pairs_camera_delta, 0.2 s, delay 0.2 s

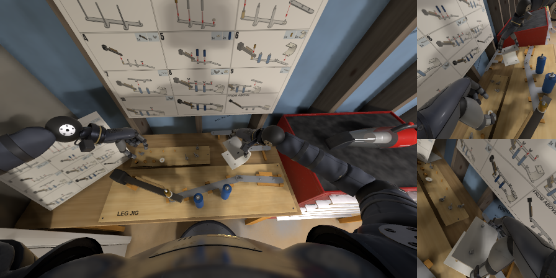R 146 35 683, -5 59 81, -50 -71 49, 96, tips 16 -12 123, 21 110 122, 4 109 124, -12 109 121, -27 100 105. L -275 49 553, 21 69 69, -67 62 -41, 22, tips 15 -21 125, 15 -73 126, 6 -43 74, -10 -40 66, -22 -39 59. Base. Camera 725, 0 -59 -81

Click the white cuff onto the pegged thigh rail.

R: position x=+45 y=+19 z=-19 rotation rx=+0.0 ry=-10.3 rz=-13.3 grip=-5 thumb thumb_x=-3 thumb_y=+11 thumb_z=+2 index index_x=+0 index_y=-9 index_z=+3 middle middle_x=+0 middle_y=-7 middle_z=+1 ring ring_x=+1 ring_y=-4 ring_z=+1 little little_x=-1 little_y=+2 little_z=-1 | L: position x=+0 y=+0 z=-1 grip=-1 thumb thumb_x=+0 thumb_y=+1 thumb_z=+0 index index_x=+0 index_y=+0 index_z=+0 middle middle_x=+0 middle_y=+0 middle_z=+0 ring ring_x=+0 ring_y=+0 ring_z=+0 little little_x=+0 little_y=+0 little_z=+0 | base forward=+0 left=+0 turn_left=+0.0
